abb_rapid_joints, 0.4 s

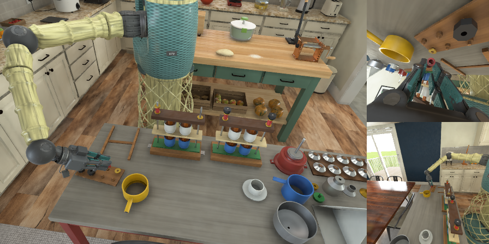R joints 99 58 53 82 -22 -67 -111, 746 -359 941, -17 77 -61, -97 -23 -2, 16. Torso joints 735. Camera 1343 -193 1674, -73 19 -66, 19 98 7
MoveAbsJ [98.8,57.7,52.9,81.6,-22.2,-67.5,-110.7], vmax, fine, tool0;
g_MoveTo 16.1;
Set_torso [734.7];

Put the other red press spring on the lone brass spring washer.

MoveAbsJ [113.9,55.9,48.4,96.3,-41.1,-57.4,-96.5], vmax, fine, tool0;
g_MoveTo 10.9;
